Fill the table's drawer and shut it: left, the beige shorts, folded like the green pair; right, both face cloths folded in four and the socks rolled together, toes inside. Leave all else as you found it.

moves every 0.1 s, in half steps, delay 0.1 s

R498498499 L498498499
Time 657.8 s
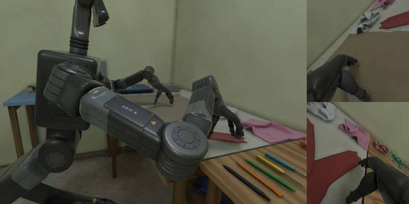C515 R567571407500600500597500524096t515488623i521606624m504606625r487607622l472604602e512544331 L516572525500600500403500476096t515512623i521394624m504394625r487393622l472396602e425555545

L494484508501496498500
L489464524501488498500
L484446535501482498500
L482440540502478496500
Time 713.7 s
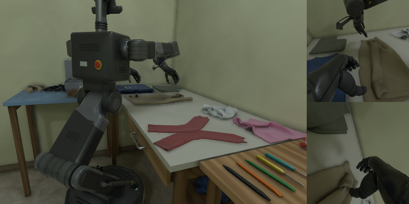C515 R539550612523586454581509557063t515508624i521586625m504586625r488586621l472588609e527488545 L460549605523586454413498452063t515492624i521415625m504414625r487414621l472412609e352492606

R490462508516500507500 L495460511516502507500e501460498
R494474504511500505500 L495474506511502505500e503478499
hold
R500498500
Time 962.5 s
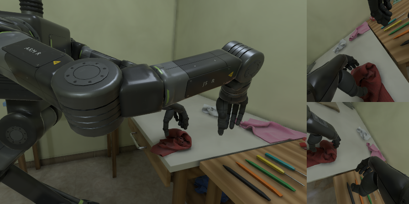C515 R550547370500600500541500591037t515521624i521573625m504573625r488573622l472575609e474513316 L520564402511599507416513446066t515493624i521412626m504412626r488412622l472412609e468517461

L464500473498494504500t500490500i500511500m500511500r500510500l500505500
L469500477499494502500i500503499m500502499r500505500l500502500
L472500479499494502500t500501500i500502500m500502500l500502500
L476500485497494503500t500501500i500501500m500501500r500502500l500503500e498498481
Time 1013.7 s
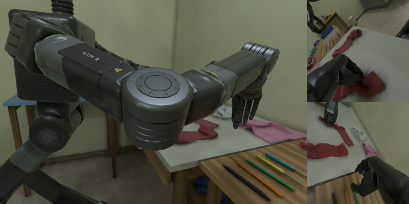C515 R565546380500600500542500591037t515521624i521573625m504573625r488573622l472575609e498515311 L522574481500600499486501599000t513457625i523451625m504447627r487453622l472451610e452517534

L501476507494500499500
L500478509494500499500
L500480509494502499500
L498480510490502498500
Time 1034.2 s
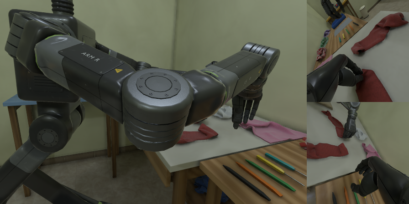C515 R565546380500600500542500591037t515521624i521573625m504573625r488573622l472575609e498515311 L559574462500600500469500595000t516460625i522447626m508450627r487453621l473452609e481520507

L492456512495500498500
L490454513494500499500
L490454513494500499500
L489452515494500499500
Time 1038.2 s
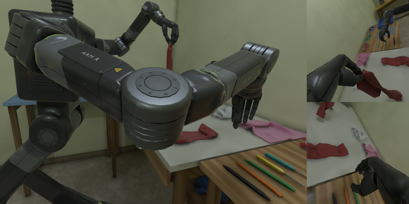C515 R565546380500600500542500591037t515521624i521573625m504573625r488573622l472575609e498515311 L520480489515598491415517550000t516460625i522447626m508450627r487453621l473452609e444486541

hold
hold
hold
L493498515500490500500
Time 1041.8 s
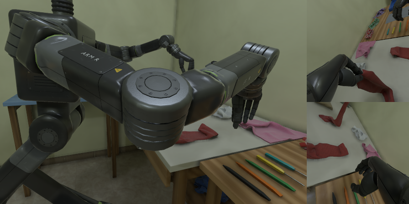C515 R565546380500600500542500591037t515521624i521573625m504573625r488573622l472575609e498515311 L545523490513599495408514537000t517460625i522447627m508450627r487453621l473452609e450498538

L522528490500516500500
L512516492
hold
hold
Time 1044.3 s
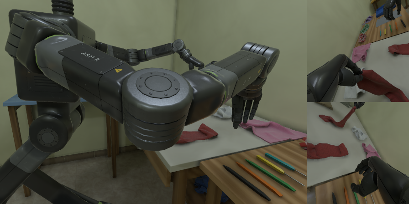C515 R565546380500600500542500591037t515521624i521573625m504573625r488573622l472575609e498515311 L560528493511599492420514558000t517460625i522447627m508450627r487453621l473452609e463502531

L508498501501514498500
L503502497501514498500
L501506492502516501500
L500514485501516503500
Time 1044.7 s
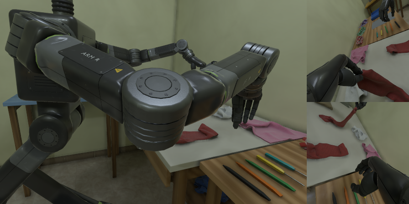C515 R565546380500600500542500591037t515521624i521573625m504573625r488573622l472575609e498515311 L562528494511599491426514566000t517460625i522447626m508450627r487453621l473452609e467502528

L503518479502516501500
L503526473502518501500
L506530468504518502500e523506478
L506534463502518501500e523504478
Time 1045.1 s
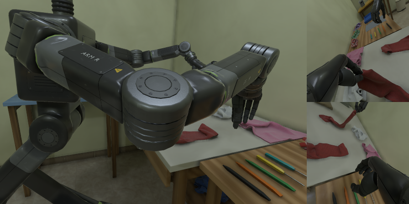C515 R565546380500600500542500591037t515521624i521573625m504573625r488573622l472575609e498515311 L563533490508599491434512574000t517460625i522447626m508450627r487453621l473452609e470504525

L507534461502516501500e525510474
L506540459502516501500
L507542459502516501500
L507540461502518501500
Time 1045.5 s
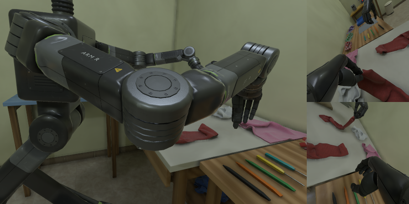C515 R565546380500600500542500591037t515521624i521573625m504573625r488573622l472575609e498515311 L565541482506599491444511582000t517460625i522447626m508450627r487453621l473452609e475506520

L507540461502518501500
L506536463502518501500
L505534465502516501500
L503530469502512501500
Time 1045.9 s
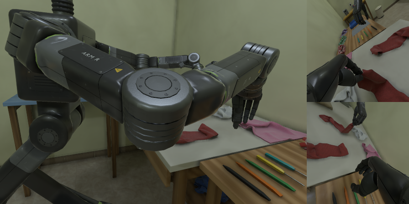C515 R565546380500600500542500591037t515521624i521573625m504573625r488573622l472575609e498515311 L567549474504600492455509589000t517460625i522447626m508450627r487453621l473452609e481510513

L502530470504508502500
L503528473504506502500
L503526473503504499500
L503528473503504499500
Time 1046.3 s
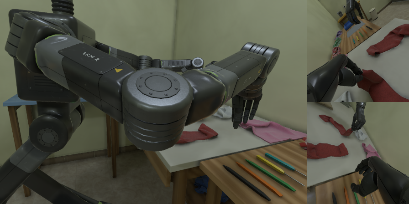C515 R565546380500600500542500591037t515521624i521573625m504573625r488573622l472575609e498515311 L568556468502600493461507592000t517460625i522447626m508450627r487453621l473452609e484512507

L503526473504504502500
L502526472504504502500
L502526472502504501500
L501528474503506499500
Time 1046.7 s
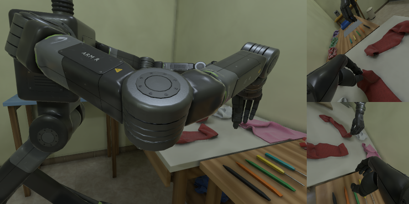C515 R565546380500600500542500591037t515521624i521573625m504573625r488573622l472575609e498515311 L569562462501600496464505593000t517460625i522447626m508450627r487453621l473452609e487514502

L503526475503506499500
L502526477504504502500
L501526474504504502500
L501526474504506502500
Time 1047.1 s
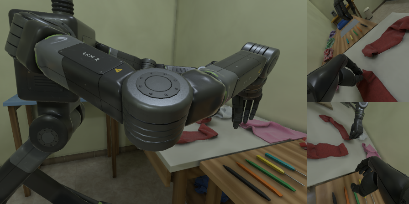C515 R565546380500600500542500591037t515521624i521573625m504573625r488573622l472575609e498515311 L570568457501600497467503594000t517460625i522447626m508450627r487453621l473452609e489516496

L503524475
L502524477503504499500
L501524478503504499500
L500514487
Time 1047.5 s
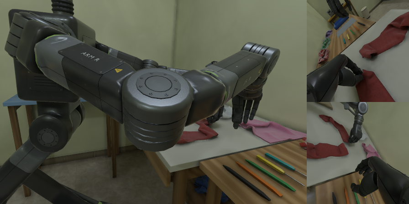C515 R565546380500600500542500591037t515521624i521573625m504573625r488573622l472575609e498515311 L571574452500600499470501595000t517460625i522447626m508450627r487453621l473452609e491517489

L498502495500502500500
hold
hold
hold
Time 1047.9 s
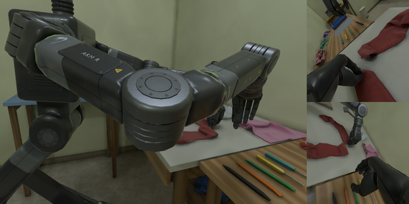C515 R565546380500600500542500591037t515521624i521573625m504573625r488573622l472575609e498515311 L571576450500600500472500596000t517460625i522447626m508450627r487453621l473452609e492517486

hold
hold
hold
L497498503
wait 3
Lt502470485i498517492m497510494r500498501l499497500
L496496500t500490494i499502498m496497498r500492501l497488502
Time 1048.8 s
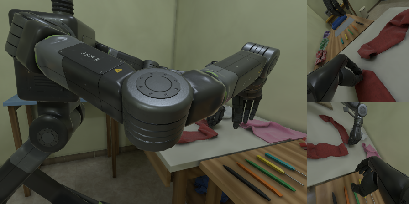C515 R565546380500600500542500591037t515521624i521573625m504573625r488573622l472575609e498515311 L571576450500600500472500596000t516460625i522447626m508450627r487453621l473452609e492517487

Lt499514499i501484500m497480499r498476501l498476501
Lt500523500i501481500m499477501r499474500l501476500
Lt499526501i501483499m499484499r501482500
Lt500513500i501489499m499490499r502491499l502492499
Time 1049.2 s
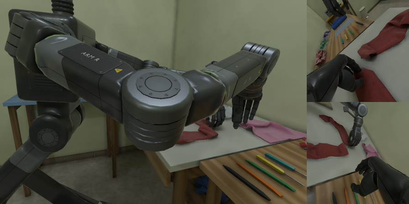C515 R565546380500600500542500591037t515521624i521573625m504573625r488573622l472575609e498515311 L571576450500600500472500596030t515475624i520431626m505430626r486428622l471427610e492517487

Lt500504500
Li500498500l500498499
hold
hold
L497496501
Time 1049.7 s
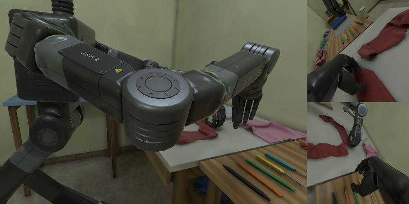C515 R565546380500600500542500591037t515521624i521573625m504573625r488573622l472575609e498515311 L571576450500600500472500596044t515483624i521424625m504424625r488423621l472421609e492517487

hold
L497492501
L498490499
L498486499
L498486499
L499480497500496500500e500488509
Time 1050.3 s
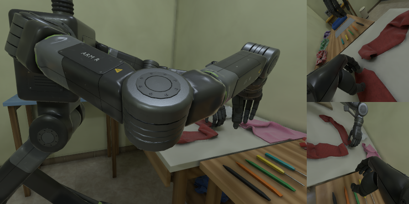C515 R565546380500600500542500591037t515521624i521573625m504573625r488573622l472575609e498515311 L571575450500600500472500596044t515483624i521424625m504424625r488423621l472421609e492517487

L498474495500486500500
L496466494500480500500
L495464491500478500500
L498460490500478500500
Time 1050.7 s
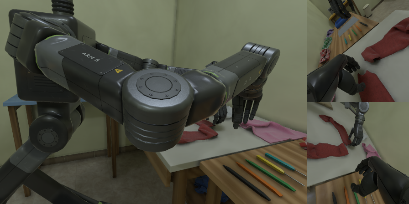C515 R565546380500600500542500591037t515521624i521573625m504573625r488573622l472575609e498515311 L571570449500600500464500593044t515483624i521424625m504424625r488423621l472421609e491515492

L499460488500478500500
L499464488500478500500
L498474486498478499500
L497484488500476500500
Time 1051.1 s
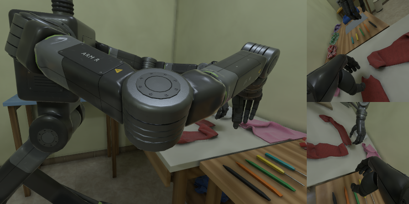C515 R565546380500600500542500591037t515521624i521573625m504573625r488573622l472575609e498515311 L571562447500600500450499586044t515483624i521424625m504424625r488423621l472421609e490513497

L499492488500470500500
L499496488500464500500
L497498488498462499500e496490514
L497496488498464499500
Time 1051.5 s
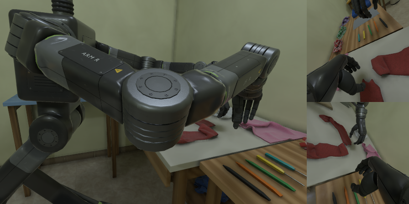C515 R565546380500600500542500591037t515521624i521573625m504573625r488573622l472575609e498515311 L571561444499600500432499574044t515483624i521424625m504424625r488423621l472421609e488512500

L497496488500464500500
L495498487500462500500
L496498485500462500500
L495498487500462500500
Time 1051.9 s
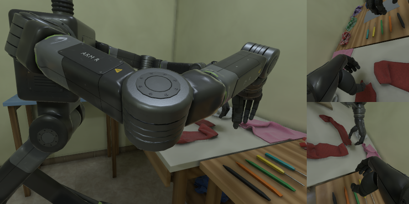C515 R565546380500600500542500591037t515521624i521573625m504573625r488573622l472575609e498515311 L571561441500600500415500553044t515483624i521424625m504424625r488423621l472421609e488510501

L496498485500462500500
L498496486500462500500
L497496483500462500500
L496496485500462500500
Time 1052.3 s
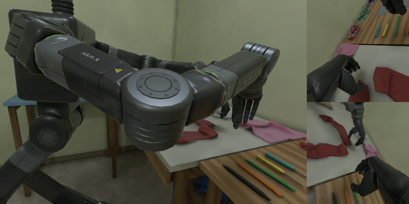C515 R565546380500600500542500591037t515521624i521573625m504573625r488573622l472575609e498515311 L571561438500600500404500528044t515483624i521424625m504424625r488423621l472421609e489510499

L494498484500462500500e512496475
L496498485500464500500
L496498485501464498500
L496498489500470500500
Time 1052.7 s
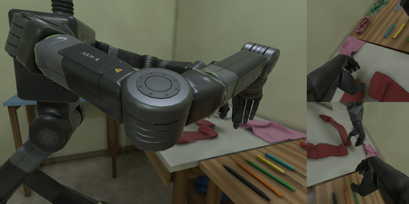C515 R565546380500600500542500591037t515521624i521573625m504573625r488573622l472575609e498515311 L570560435500600500400500502044t515483624i521424625m504424625r488423621l472421609e492510494

L496498494500484500500
hold
hold
hold
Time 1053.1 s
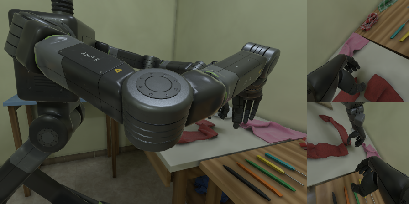C515 R565546379500600500542500591037t515521624i521573625m504573625r488573622l472575609e498515311 L570560433500600500401500488044t515483624i521424625m504424625r488423621l472421609e493510491

L482506492499496502500
L468514483499490506500
L463520481499488506500
L468518483499488506500
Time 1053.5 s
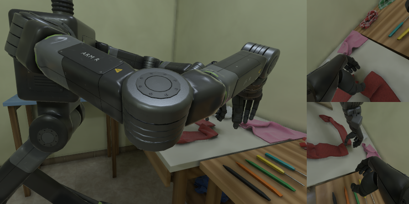C515 R565546380500600500542500591037t515521624i521573625m504573625r488573622l472575609e498515311 L566563431497600499401497484044t515483624i521424625m504424625r488423621l472421609e493511490

L473520488499488506500
L477518492499488506500
L482518496
L487520499499498502500
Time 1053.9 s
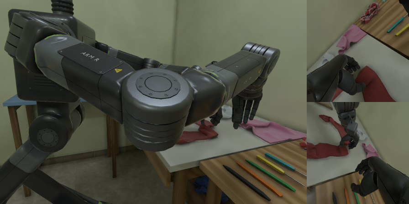C515 R565546379500600500542500591037t515521624i521573625m504573625r488573622l472575609e498515311 L561567428493600499403493475044t515483624i521424625m504424625r488423621l472421609e493514488

L491522500e499506497
L493520501
L494514499
L491512500
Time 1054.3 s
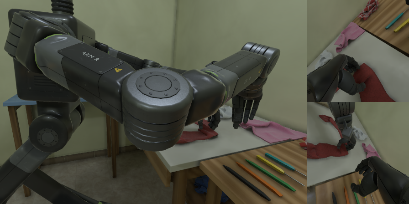C515 R565546379500600500542500591037t515521624i521573625m504573625r488573622l472575609e498515311 L559571428493600498403493475044t515483624i521424625m504424625r488423621l472421609e492515487

L489504500
L486500498
L479498497
L476498496
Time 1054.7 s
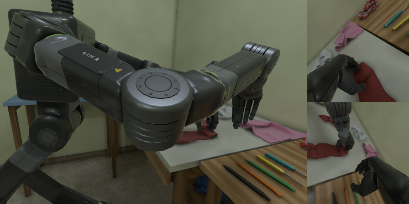C515 R565546379500600500542500591037t515521624i521573625m504573625r488573622l472575609e498515311 L557573427493600498403493475044t515483624i521424625m504424625r488423621l472421609e492517488

L474498495
L476496496
L477496496
L479496497
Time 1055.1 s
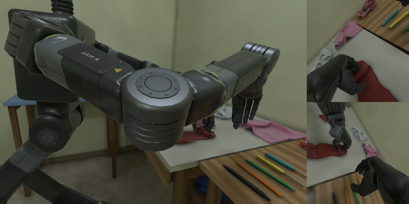C515 R565546379500600500542500591037t515521624i521573625m504573625r488573622l472575609e498515311 L552573426493600498403493475044t515483624i521424625m504424625r488423621l472421609e491518489

L483496499
L489494500
L494484499
L497472501
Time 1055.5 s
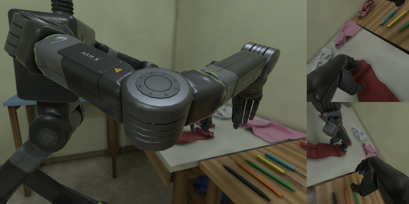C515 R565546379500600500542500591037t515521624i521573625m504573625r488573622l472575609e498515311 L550572425493600498403493475044t515483624i521424625m504424625r488423621l472421609e491518490

L501464503
L503464503e508478501
L507474503
L515484507
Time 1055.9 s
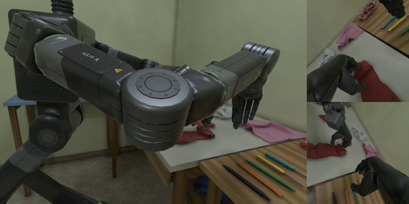C515 R565546379500600500542500591037t515521624i521573625m504573625r488573622l472575609e498515311 L550566425493600498403493475044t515483624i521424625m504424625r488423621l472421609e491515490

L526490510
L538492513
L548494515
L550496516
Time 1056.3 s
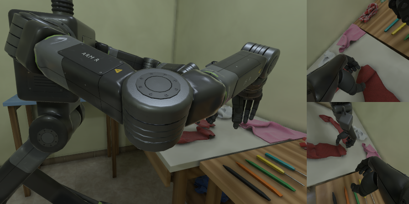C515 R565546379500600500542500591037t515521624i521573625m504573625r488573622l472575609e498515311 L557564427493600498403492475044t515483624i521424625m504424625r488423621l472421609e493513489

L534496513
hold
hold
hold
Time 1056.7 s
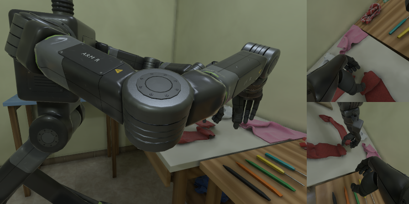C515 R565546379500600500542500591037t515521624i521573625m504573625r488573622l472575609e498515311 L563564429493600498403493475044t515483624i521424625m504424625r488423621l472421609e493512487

L502508505501494498500
L507518510502488496500
L510522511502486496500
L508520510500486496500
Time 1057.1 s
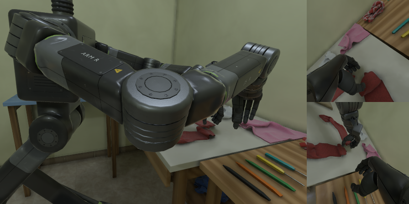C515 R565546379500600500542500591037t515521624i521573625m504573625r488573622l472575609e498515311 L564566430494600499405494470044t515483624i521424625m504424625r488423621l472421609e493513486

L506520507500486496500
L504518506502488496500e500504489
L502516505501492498500
L503514503
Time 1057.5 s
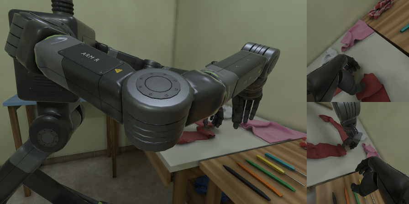C515 R565546379500600500542500591037t515521624i521573625m504573625r488573622l472575609e498515311 L566571431497600499408497462044t515483624i521424625m504424625r488423621l472421609e493515484

L499518502
L499514502
L499514502
L499512502
